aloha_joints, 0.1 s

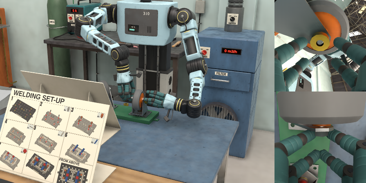R joints 83 3 -105 73 -89 64 -114, 460 86 906, -1 17 -98, 100 8 0, 13, tips 18 -13 130, 19 16 130, -19 4 130, -19 -6 130. L joints 16 22 -1 56 -66 103 -52, 443 190 919, 0 -100 9, 82 5 58, 36, tips 19 26 131, 19 -26 131, -19 -26 131, -19 26 131. Torso joints 764. Base. Camera 1913 783 1495, -86 -38 -33, -41 91 1
[0.271, 0.384, -0.015, 0.969, -1.157, 1.793, -0.901, 0.33, 0.019, 0.026, 0.131, 0.019, -0.026, 0.131, -0.019, -0.026, 0.131, -0.019, 0.026, 0.131, 1.446, 0.047, -1.825, 1.278, -1.547, 1.122, -1.996, 0.12, 0.018, -0.013, 0.130, 0.019, 0.016, 0.130, -0.019, 0.004, 0.130, -0.019, -0.006, 0.130, 0.764, 0.000, 0.000, 0.000]

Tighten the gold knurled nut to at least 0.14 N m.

[0.267, 0.409, -0.060, 0.972, -1.077, 1.726, -0.280, 0.33, 0.019, 0.027, 0.130, 0.019, -0.026, 0.131, -0.019, -0.026, 0.131, -0.019, 0.026, 0.131, 1.446, 0.047, -1.825, 1.279, -1.547, 1.122, -1.995, 0.00, 0.018, -0.002, 0.126, 0.018, 0.000, 0.124, -0.019, -0.010, 0.122, -0.019, 0.008, 0.122, 0.764, 0.000, 0.000, 0.000]
